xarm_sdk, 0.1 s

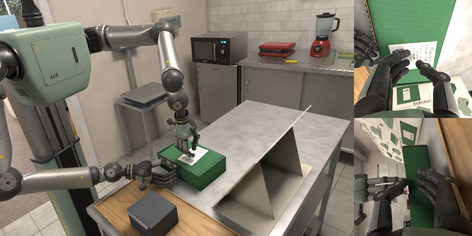R 527 23 921, 86 49 -15, -12 -10 -99, 20, tips 0 -20 145, 23 19 147, 0 18 146, -23 19 148. L 568 120 969, 6 17 -98, 39 90 18, 12, tips 0 15 145, 23 -15 147, 0 -15 147, -23 -15 147. Base. Camera 917 -616 1516, -43 79 -44, 90 42 -11
right.set_servo_cartesian([527.4, 22.5, 921.2, -98.7, -1.8, -59.8])
right.set_gripper_position(133)
right.move_thumb(0.0, -19.6, 145.1)
right.move_index(23.0, 19.1, 146.6)
right.move_middle(0.0, 17.8, 146.4)
right.move_ring(-23.0, 19.2, 147.5)
left.set_servo_cartesian([567.7, 119.8, 968.7, 169.7, -0.6, 156.8])
left.set_gripper_position(78)
left.move_thumb(0.0, 14.6, 145.0)
left.move_index(23.0, -14.9, 147.3)
left.move_middle(0.0, -14.6, 147.5)
left.move_ring(-23.0, -15.5, 147.5)
base.move(0.0, 0.0, 0.0)

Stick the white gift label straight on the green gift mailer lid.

right.set_servo_cartesian([526.2, 26.2, 912.5, -97.4, -0.5, -59.7])
right.set_gripper_position(135)
right.move_thumb(0.0, -20.2, 145.0)
right.move_index(23.0, 31.6, 147.9)
right.move_middle(0.0, 18.8, 146.4)
right.move_ring(-23.0, 20.7, 147.7)
left.set_servo_cartesian([577.4, 163.4, 967.4, 169.9, -0.7, 156.8])
left.set_gripper_position(70)
left.move_thumb(0.0, 14.0, 144.6)
left.move_index(23.0, -13.7, 146.9)
left.move_middle(0.0, -13.7, 147.1)
left.move_ring(-23.0, -13.7, 147.3)
base.move(-0.1, -0.1, 0.0)
